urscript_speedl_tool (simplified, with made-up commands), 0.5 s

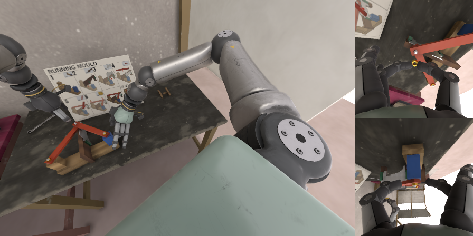R -300 475 295, -61 72 -34, 51 2 -86, 47, tips 0 -34 129, 23 98 133, 0 31 131, -23 102 129. L -503 428 332, -1 100 0, 79 1 -61, 7, tips 0 15 129, 23 -78 145, 0 -10 130, -23 -79 145. Base. Camera 586, 0 79 61, 100 0 0

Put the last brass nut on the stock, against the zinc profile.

right: speedl(in_tool([0.002, 0.003, 0.020, -0.07, -0.02, -0.02]), a=5)
right: rq_move(159)
right: set_thumb([0.000, 0.000, 0.000])
right: set_index([0.000, 0.000, 0.000])
right: set_middle([0.000, 0.000, 0.000])
right: set_ring([0.000, 0.000, 0.000])
left: speedl(in_tool([0.005, -0.003, 0.037, -0.02, 0.01, -0.03]), a=5)
left: rq_move(255)
left: set_thumb([0.000, 0.000, 0.000])
left: set_index([0.000, 0.000, 0.000])
left: set_middle([0.000, 0.000, 0.000])
left: set_ring([0.000, 0.000, 0.000])
set_base([0.000, 0.000, 0.000])
